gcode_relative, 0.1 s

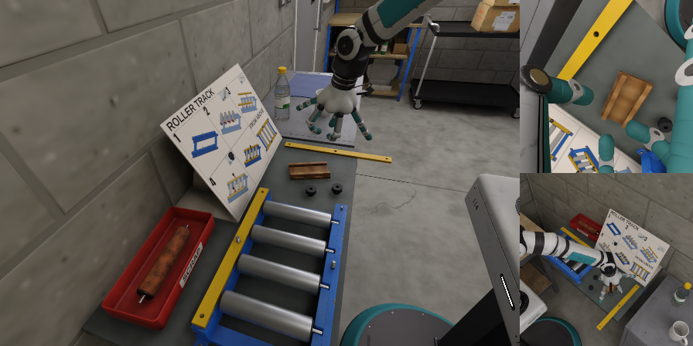R 487 -271 122, 17 -9 -98, 23 97 -5, 46, tips 0 -35 136, 112 -37 130, 17 24 133, -17 23 133, -113 -37 129. Base. Camera 425 426 527, 29 -72 -63, -94 -34 -5

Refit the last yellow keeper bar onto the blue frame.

G91 G1 X-8.9 Y-19.3 Z-4.3 A1.5 B3.0 C3.7 S37.6
M100 (thumb) 0.0 1.4 2.0
M100 (middle) -1.0 -0.6 -1.1
M100 (ring) 1.1 -0.7 -0.8
